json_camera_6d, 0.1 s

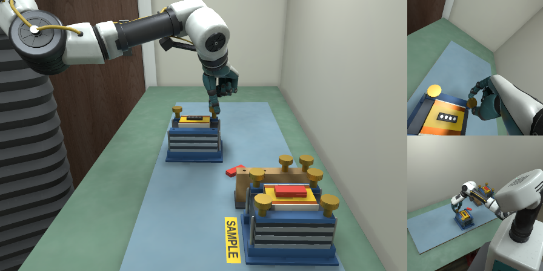R 28 -74 831, 1 91 42, 29 -40 87, 3, tips 4 34 125, 27 59 125, 7 45 69, -10 42 62, -22 41 56. Base. Camera 398, -1 -91 -41
{"arm": {"position": [0.028, -0.074, 0.831], "rotation": [-0.956, -0.110, 0.272, 0.293, -0.401, 0.868], "gripper": 0.003, "thumb": [0.004, 0.034, 0.125], "index": [0.027, 0.059, 0.125], "middle": [0.007, 0.045, 0.069], "ring": [-0.010, 0.042, 0.062], "little": [-0.022, 0.041, 0.056]}, "base": [0.000, 0.000, 0.000]}

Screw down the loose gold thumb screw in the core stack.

{"arm": {"position": [0.028, -0.074, 0.831], "rotation": [-0.956, -0.111, 0.273, 0.294, -0.401, 0.868], "gripper": 0.000, "thumb": [0.007, 0.040, 0.124], "index": [0.025, 0.053, 0.123], "middle": [0.007, 0.045, 0.068], "ring": [-0.010, 0.042, 0.062], "little": [-0.022, 0.041, 0.056]}, "base": [0.000, 0.000, 0.000]}
